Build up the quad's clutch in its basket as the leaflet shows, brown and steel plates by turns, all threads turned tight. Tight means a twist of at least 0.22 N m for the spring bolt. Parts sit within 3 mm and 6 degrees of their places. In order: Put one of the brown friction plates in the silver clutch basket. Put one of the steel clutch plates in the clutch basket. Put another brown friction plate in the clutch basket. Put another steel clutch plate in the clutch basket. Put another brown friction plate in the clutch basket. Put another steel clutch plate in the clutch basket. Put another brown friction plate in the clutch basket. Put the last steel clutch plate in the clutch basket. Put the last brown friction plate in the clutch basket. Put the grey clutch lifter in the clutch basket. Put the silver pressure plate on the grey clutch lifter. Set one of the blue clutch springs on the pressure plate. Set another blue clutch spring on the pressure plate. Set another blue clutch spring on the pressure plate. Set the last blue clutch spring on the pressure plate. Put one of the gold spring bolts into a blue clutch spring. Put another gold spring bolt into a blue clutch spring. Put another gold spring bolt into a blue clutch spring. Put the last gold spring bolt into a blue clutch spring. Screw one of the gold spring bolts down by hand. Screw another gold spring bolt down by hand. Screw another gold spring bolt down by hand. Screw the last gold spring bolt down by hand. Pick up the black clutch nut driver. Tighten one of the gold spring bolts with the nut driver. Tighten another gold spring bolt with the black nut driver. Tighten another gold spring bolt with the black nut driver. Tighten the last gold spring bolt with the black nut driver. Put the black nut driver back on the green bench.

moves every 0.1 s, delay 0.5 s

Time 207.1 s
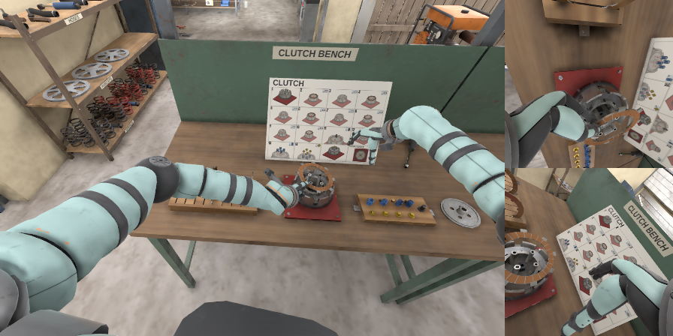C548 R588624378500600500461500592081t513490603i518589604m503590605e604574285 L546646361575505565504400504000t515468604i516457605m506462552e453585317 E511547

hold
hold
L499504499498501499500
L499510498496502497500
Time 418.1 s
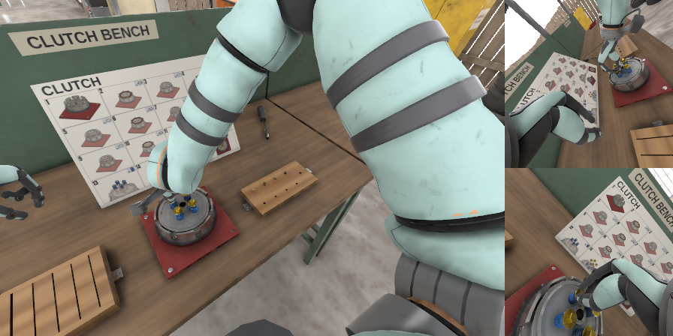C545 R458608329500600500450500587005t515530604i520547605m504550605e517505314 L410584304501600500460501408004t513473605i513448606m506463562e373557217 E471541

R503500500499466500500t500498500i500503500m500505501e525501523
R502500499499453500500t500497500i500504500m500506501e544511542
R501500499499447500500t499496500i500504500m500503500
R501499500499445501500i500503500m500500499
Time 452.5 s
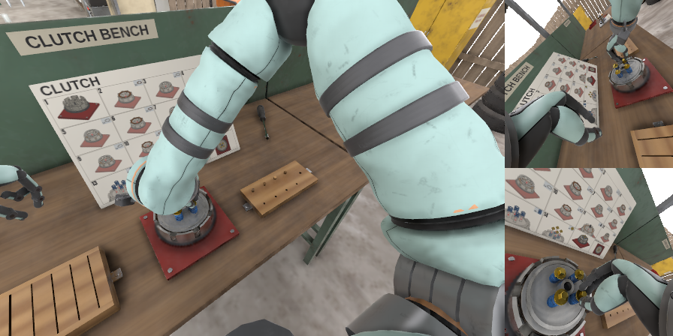C546 R470608326500600500512500599008t507528603i520546605m505551606e516508315 L410584303501600500460501408004t513473605i513448606m506463562e373557216 E471541

R502499499500476500500
R502499500500462500500m501500500
R503499500500451500500i500499500
R503499500500447500500t501500500i501501500
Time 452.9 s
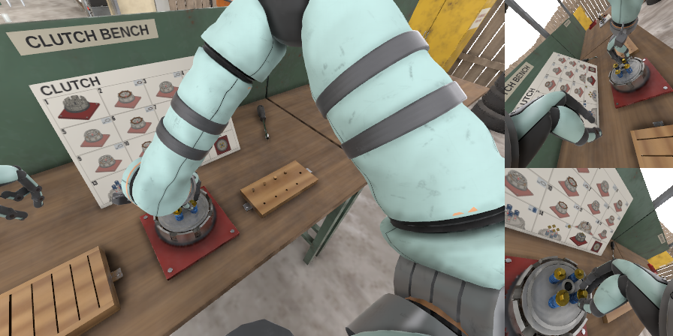C546 R471608326500600500515500599013t509525603i520549605m505553605e514508314 L410584303501600500460501408004t513473605i513448606m506463562e373557216 E471541

R502499500500446501500i501502500m500501500
R501499500499446501500t502500500e541508511
R501499499499446500500
R500499499500446500500
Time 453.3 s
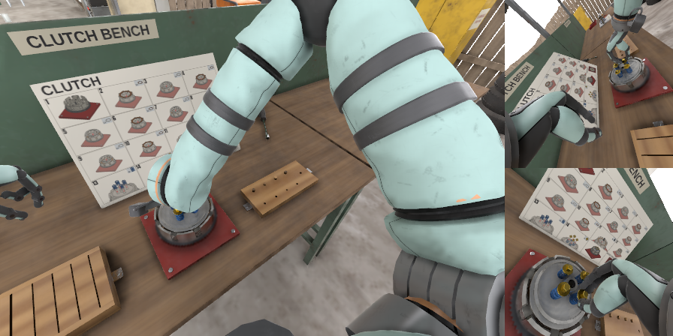C546 R471608326501600500470500596014t508525603i519551605m505553605e523509319 L411584303501600501460501408004t513473605i513448606m506463562e374557216 E471541

R499499500500445501500t501500501
R499498500499446501500e463487486
R500497500499446500500t502498501i500500501m500499501e474505498
R502499500500446499500t502499500i500497501m500496501e486521509
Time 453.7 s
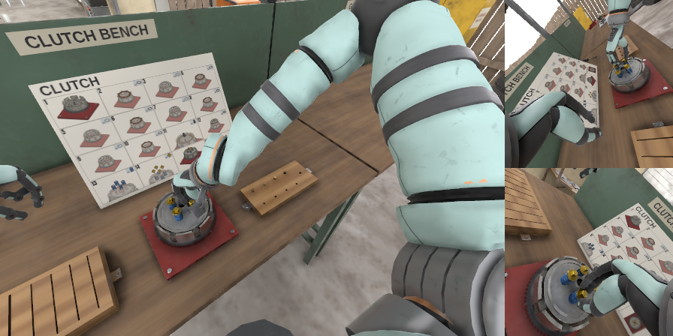C546 R470608326501600500410501543015t510525603i520552605m506553605e543514327 L410584303501600500460501408004t513473605i513448606m506463562e373557216 E471541

R503500501500446499500e491532515
R503500501500446499500i500494500m500495500e487535514
R501499501500448499500i500494500m500497500
R501499499500456499500t500504499i499498499m500498499
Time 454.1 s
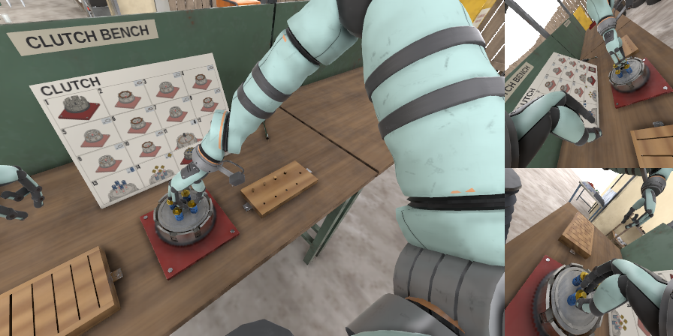C545 R470608326499600500408499461016t511524604i520552605m506554605e536508323 L410584303501600500460501408004t513473605i513448606m506463562e373557217 E471541

R501500499500468500500t501510498i499496498m500495497
R501500500500492500500t501509498i499497498e496511503
R501500501501518500500m500496498
R502500501501537500500i499497499m499495498
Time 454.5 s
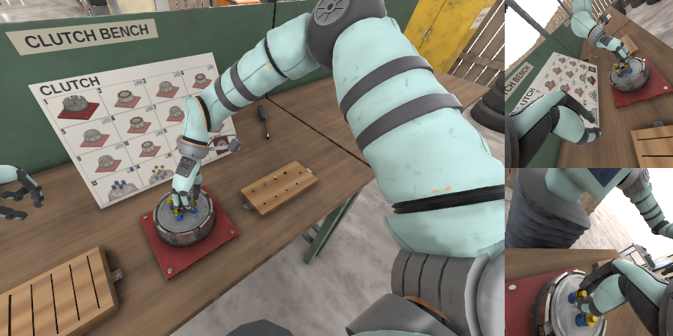C546 R471608326500600500467500406014t513523604i521549606m505550606e531519327 L410584303501600500460501408004t513473605i513448606m506463562e373557216 E471541

R502500500500549500500t501505499m499494498
R501500500500554501500t501507499i499496499
R501500500500556501500t501508498i499496499
R501500500499556500500t501510497i499495498m500494497
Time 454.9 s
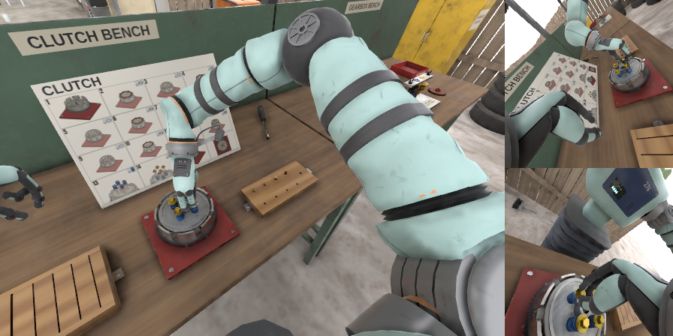C545 R471608326500600500496500400007t513528603i520547605m506549605e525524328 L411585303501600500460501408004t513473605i513448606m506463562e374557217 E471541

R501500500499556500500t502511496i499494498m500492496
R501500499500555500500t502512496
R501500499500555500500t502513496i499493498m500491496
R502500499500556500500t503515495e476484485
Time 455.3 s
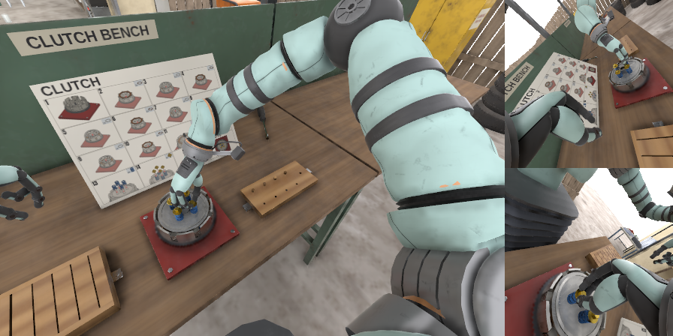C545 R470608326500600501430500428007t512528604i520547605m505548606e537519329 L410584303501600500460501408004t513473605i513448606m506463562e373557216 E471541

R501499499500556500500t504516494m499490495e475493489
R501500499500555500500t504518493i498493497m499489494e477504496
R501500499500555500500e477513502
R501500498500555499500e473517502
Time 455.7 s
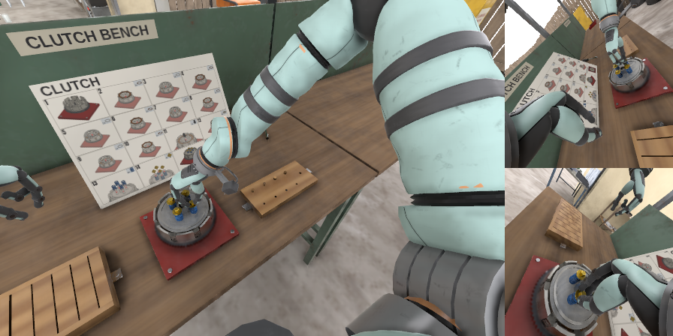C546 R470608326500600500400500504006t511528604i520545605m505548606e541509324 L410584303501600500460501408004t513473605i513448606m506463562e373557216 E471541

R501500498499554499500t504514496i498494498m499490496
R501500497499546500500t502505498i499498499m499496498e465500483
R501500497500533500500t500499500i500500499m499500500
R501500497500508500500t500498500i500501500m500501500
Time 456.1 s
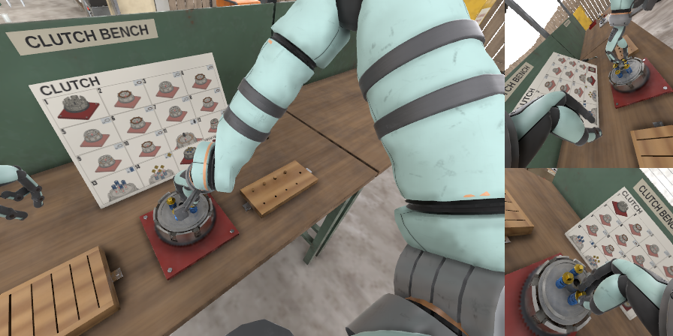C546 R470608326499600500436499577005t511529604i521545605m506548606e532505320 L410584303501600500460501408004t513473605i513448606m506463562e373557216 E471541

R501500498500483500500t500497500i500501500m500501500
R501500499500464500500t500497500i500502500m501502500
R502500499500452500500t500496500i500504500m500503500
R502500499499447500500t500499500
